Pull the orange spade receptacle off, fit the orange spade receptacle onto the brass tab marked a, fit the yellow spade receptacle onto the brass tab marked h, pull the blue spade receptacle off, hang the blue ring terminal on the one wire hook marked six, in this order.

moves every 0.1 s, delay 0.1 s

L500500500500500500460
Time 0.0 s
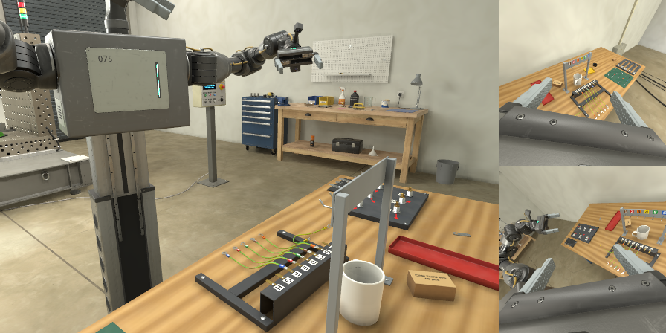C517 R454469444583549526513529405110e365443374 L537498499507535407401511497110e496489616

L500503497500499501460
L499508493501498503460
L499518485503495508460
L499529476504492513460
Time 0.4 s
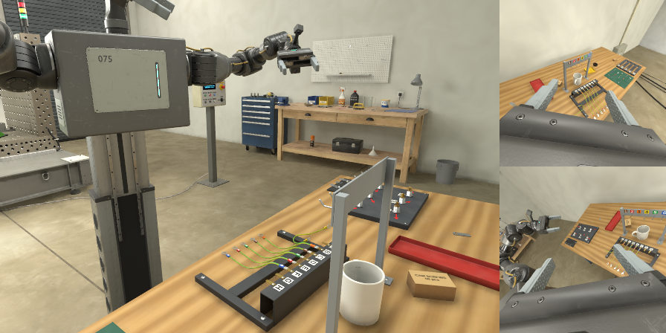C517 R454469444583550526513529405110e365443374 L537501497508537408400506494075e498489615

L498541467506489517460
L497550459508487519460
L498554456510485519472
L498556456512485518500
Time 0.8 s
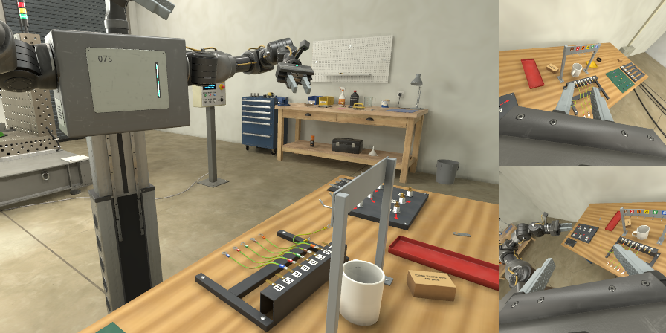C517 R454469444583550526513529405110e365443374 L537520482513549414404483477018e516488603

L497556456513485515500
L497556456513485513500
L497556456513485510500
L498556457514486507500e544533406
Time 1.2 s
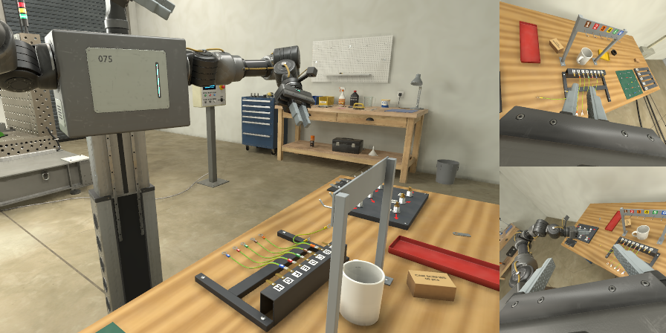C517 R454469444583550526513529405110e365443374 L536539466517563424414472457018e535495583

L498556456514487504500
L498554456514488501500
L497555456513489498500e512521405
L498554456511491495500e503512411
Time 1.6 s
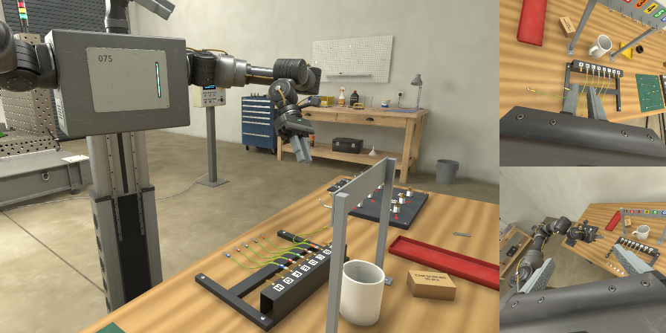C517 R454469444583550526513529405110e365443374 L535562449524577441425476439018e550508547

L499553457509492492500e497506417
L500552457507493491500e489513424
L500548459505495490500e484521436
L500544463503497490500e481527450
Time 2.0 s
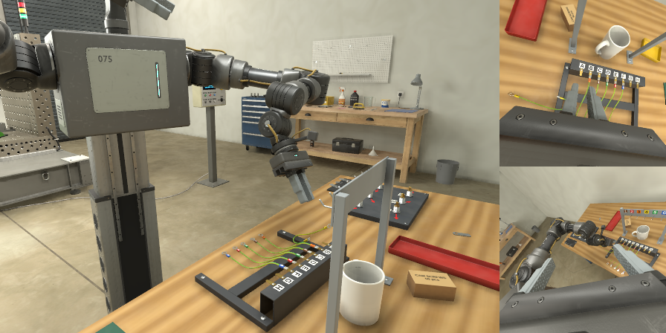C517 R454469444583550526513529405110e365443374 L535585429539580454430493429018e547516508

L500533472501498491500
L501521482500499494500
L501510491500500497500e492512492
L501504497e496508499
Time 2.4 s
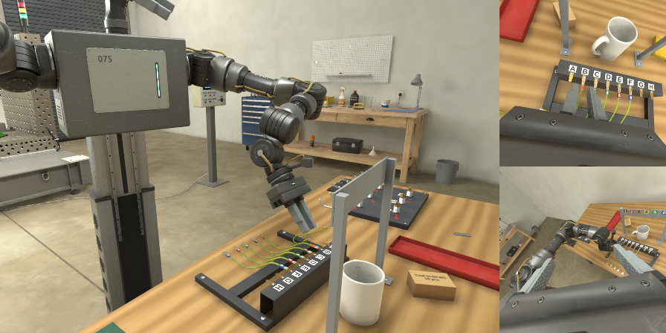C517 R454469444583550526513529405110e365443374 L535595421546577456431500428018e543523498

hold
hold
L500500500
hold
hold
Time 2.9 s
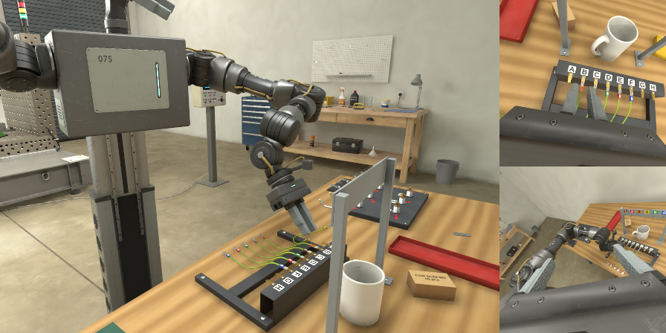C517 R454469444583550526513529405110e365443374 L535595421546577455431500428018e542524498

L500500500
L501504499
L502509498
L503515497
L503518496
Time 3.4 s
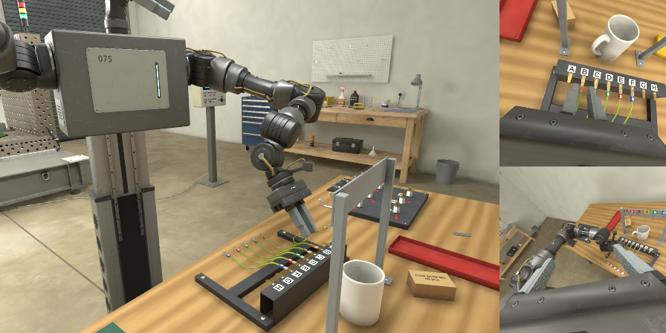C517 R454469444583550526513529405110e365443374 L535598420546577456431500428018e542525499

L502517497
L501513499
L500510500
L500508500
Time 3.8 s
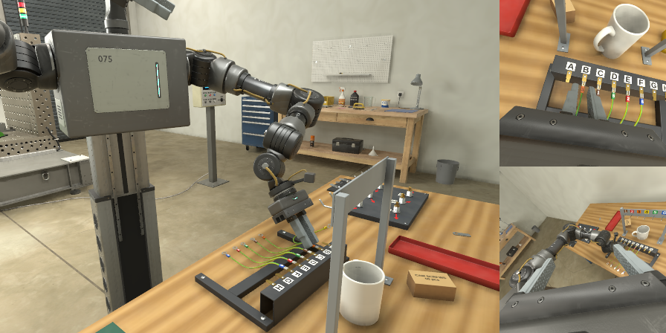C517 R454469444583550526513529405110e365443374 L536603419546577456431500428018e541528499

hold
hold
hold
L500500500500500500482
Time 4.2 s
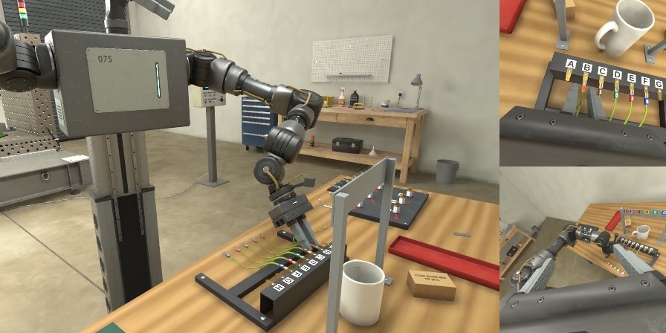C517 R454469444583550526513529405110e365443374 L536606419546577455431500428018e541529500

hold
hold
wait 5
L499500501
L497500503
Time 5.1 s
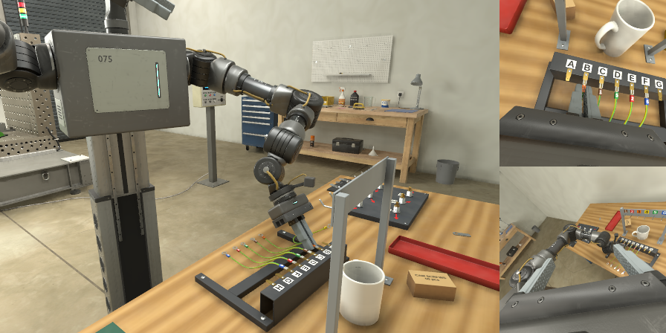C517 R454469444583550526513529405110e365443374 L536606419546577455431500428005e541529500

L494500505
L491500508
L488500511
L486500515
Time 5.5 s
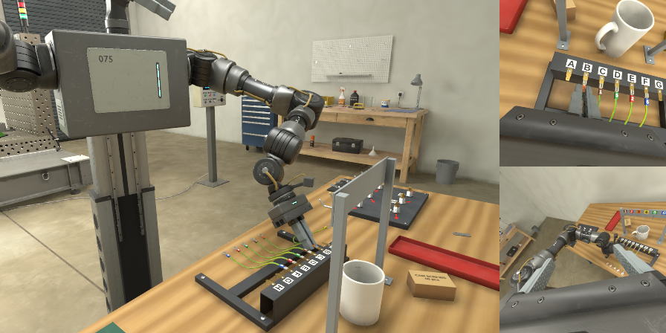C517 R455469443583550526513529405110e365443374 L536606419547576455431500427005e541529500

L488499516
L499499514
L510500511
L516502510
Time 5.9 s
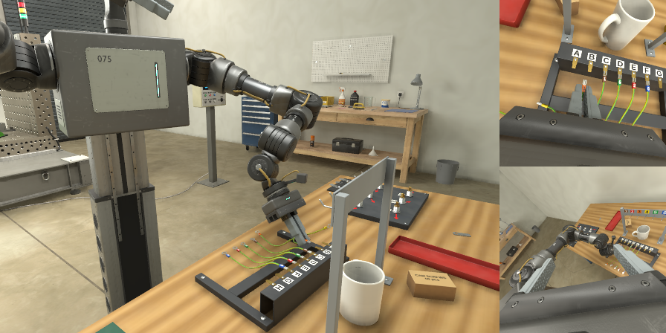C517 R453468444583549526513529405110e365443374 L534605426546577456431500428006e542530504

L515501507
L511500503
L507498498
hold
